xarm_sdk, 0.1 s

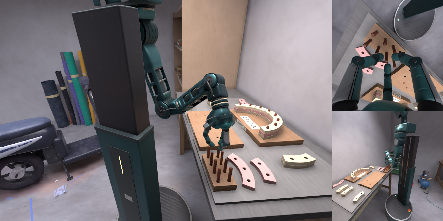R 2 -365 170, 0 0 -100, 74 67 0, 23, tips 0 -20 153, 17 10 153, -17 10 153. Base. Camera -539 -445 573, 79 44 -43, 47 -88 -5
arm.set_servo_cartesian([1.9, -364.7, 169.9, 180.0, -0.4, 132.4])
arm.set_gripper_position(130)
arm.move_thumb(0.0, -19.8, 152.6)
arm.move_index(16.9, 9.7, 152.6)
arm.move_middle(-16.8, 9.7, 152.6)
base.move(0.0, 0.0, 0.0)

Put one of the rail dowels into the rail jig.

arm.set_servo_cartesian([-2.5, -366.0, 169.8, 179.7, -0.2, 132.4])
arm.set_gripper_position(131)
arm.move_thumb(0.0, -19.5, 153.0)
arm.move_index(17.1, 9.8, 152.8)
arm.move_middle(-17.1, 9.8, 152.8)
base.move(11.0, 0.0, 0.2)
